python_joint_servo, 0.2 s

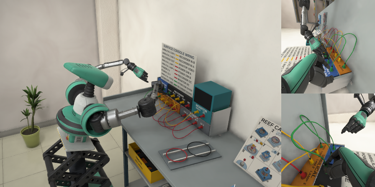R joints 124 25 -100 81 93 -34 -46, 705 37 131, 74 0 -67, -1 100 -1, 0, tips 14 36 124, 16 59 126, 6 44 65, -10 42 58, -22 41 52. L joints 132 64 -103 89 131 -51 -97, 657 242 173, 73 -8 -68, 12 99 0, 13, tips 15 -28 125, 15 -68 126, 6 -43 74, -10 -40 66, -21 -39 59. Torso joints 129. Base. Camera -250 -1397 948, 42 80 -43, 89 -46 0
right.servo_j([2.160, 0.433, -1.752, 1.407, 1.619, -0.586, -0.804])
right.gripper.move(0.000)
right.move_thumb(0.014, 0.036, 0.124)
right.move_index(0.016, 0.059, 0.126)
right.move_middle(0.006, 0.044, 0.065)
right.move_ring(-0.010, 0.042, 0.058)
right.move_little(-0.022, 0.041, 0.052)
left.servo_j([2.312, 1.109, -1.803, 1.548, 2.293, -0.885, -1.690])
left.gripper.move(0.013)
left.move_thumb(0.015, -0.028, 0.125)
left.move_index(0.015, -0.068, 0.126)
left.move_middle(0.006, -0.043, 0.074)
left.move_ring(-0.010, -0.040, 0.066)
left.move_little(-0.021, -0.039, 0.059)
torso.move(0.129)
base.move(0.000, 0.000, 0.000)

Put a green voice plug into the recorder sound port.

right.servo_j([2.143, 0.410, -1.725, 1.353, 1.677, -0.624, -0.858])
right.move_thumb(0.015, 0.042, 0.123)
right.move_index(0.017, 0.053, 0.123)
right.move_middle(0.006, 0.045, 0.065)
right.move_ring(-0.010, 0.042, 0.057)
right.move_little(-0.022, 0.040, 0.053)
left.move_index(0.016, -0.067, 0.126)
left.move_little(-0.021, -0.040, 0.059)
